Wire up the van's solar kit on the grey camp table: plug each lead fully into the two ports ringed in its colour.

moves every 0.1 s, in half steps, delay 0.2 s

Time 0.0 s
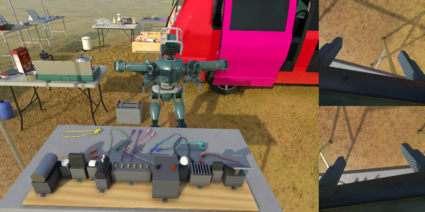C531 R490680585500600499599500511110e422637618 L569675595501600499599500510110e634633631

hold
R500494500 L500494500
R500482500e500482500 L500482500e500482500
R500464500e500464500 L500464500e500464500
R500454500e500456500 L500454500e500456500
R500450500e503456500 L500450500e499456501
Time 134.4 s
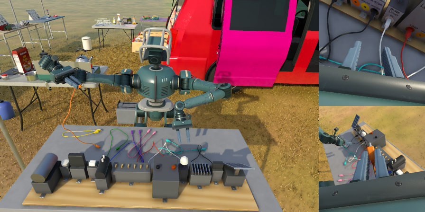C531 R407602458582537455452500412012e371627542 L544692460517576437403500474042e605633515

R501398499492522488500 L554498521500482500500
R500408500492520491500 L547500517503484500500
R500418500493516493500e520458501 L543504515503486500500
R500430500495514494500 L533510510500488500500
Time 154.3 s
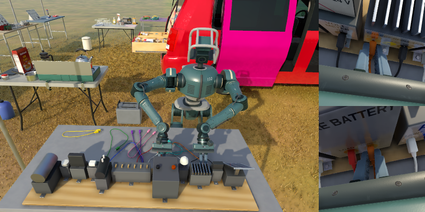C531 R510713430499576435400499501012e470641520 L567711431500580440400501500012e628649501

L502504452486502502500
L502500452499502501500
hold
hold
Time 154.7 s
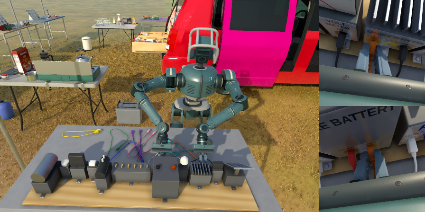C531 R510713430499576435400499501012e470641520 L567712430500575434400500500012e629649501

hold
L502500455494502503500
L504502456483502502500
L504504456473502503500
L502504455467502503500
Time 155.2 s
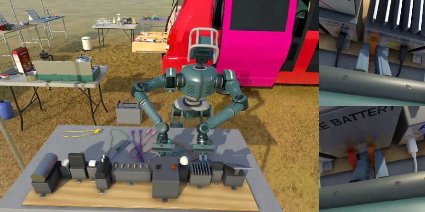C531 R510713430499576435400499501012e470641520 L567712430500576435400500500012e629649501

L502504455473500503500
L501502453483500502500
L502502452490500501500
L503500449496500501500
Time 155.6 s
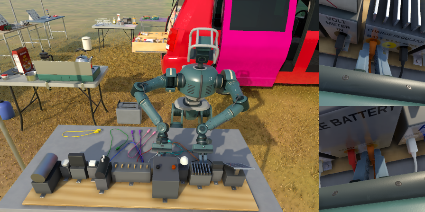C531 R510713430499576435400499501012e470641520 L567712430499565424400500500012e630650501

L503500449497500500500
hold
hold
R501500483 L503502476
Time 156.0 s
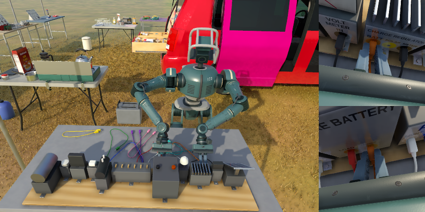C531 R510713430499576435400499501012e470641520 L567712430500567425400500500012e629650501

R501502499 L503504497
R501502501 L503504503
hold
hold
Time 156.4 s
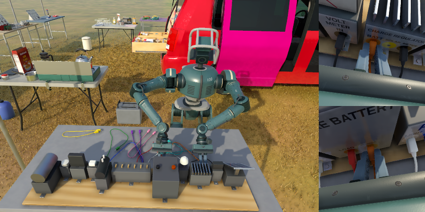C531 R510713430499575433400500501012e468641521 L567712430500565424400500500012e631649500

R501500499500500500510 L503502500500500500510
R501500499500500500508 L503502500500500500508
R500500500
hold
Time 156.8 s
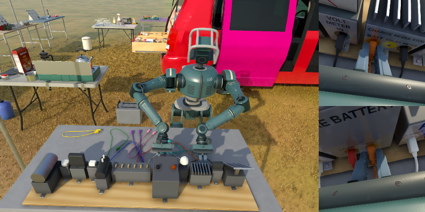C531 R510714430499574433400500501022e468641522 L567713430499564423400500500017e631649500

R497498503 L500496503
R499484511 L499480514
R503468524 L497460530
R514462539 L492452551504504502500
